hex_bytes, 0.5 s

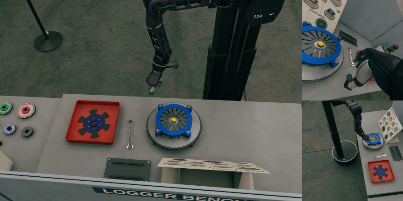R -59 1143 879, 0 100 0, -56 0 -83, 26, tips 13 13 91, 13 66 91, 5 36 62, -8 34 56, -18 33 50. Base. Camera 2170, -6 81 58, 100 7 0

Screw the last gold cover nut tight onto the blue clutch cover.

6CE72278C800800800AE8800800800800800800800800800800800800800800800800800800
